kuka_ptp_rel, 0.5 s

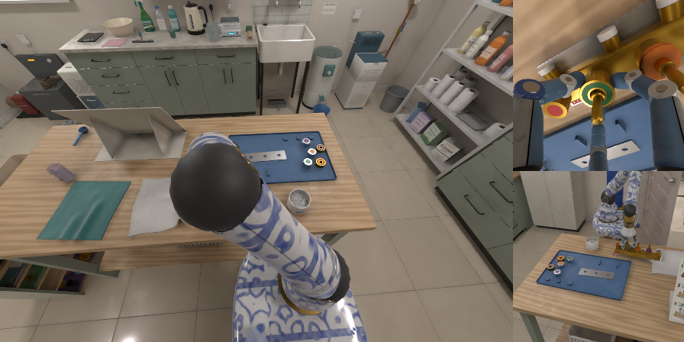R joints -80 31 -55 125 37 43 -27, 364 201 943, 0 -1 -100, 89 46 -1, 33, tips 0 -26 146, 20 12 145, -21 12 145. Torso joints 573. Base. Head -4 54. Camera 14 146 1588, 59 -4 -81, -7 -100 0

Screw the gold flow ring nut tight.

PTP_REL {A1 -7.40, A2 8.40, A3 -11.52, A4 -0.07, A5 11.85, A6 6.91, A7 47.07}
GRIP(17.9)
SET_thumb({thumb_x 0.0, thumb_y 2.0, thumb_z -0.9})
SET_index({index_x -1.8, index_y -2.0, index_z -1.2})
SET_middle({middle_x 2.0, middle_y -0.9, middle_z -1.1})
